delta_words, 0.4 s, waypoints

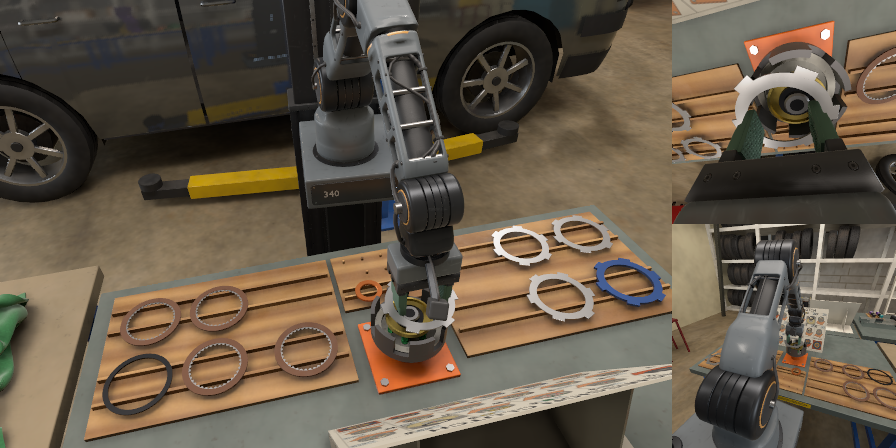R 106 551 473, 1 100 1, -98 1 -20, 56. Base. Camera 673, -3 64 77, 100 5 0

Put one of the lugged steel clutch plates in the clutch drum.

R left 16 down 8 near 7 tipaway 0 open 3 B500500500
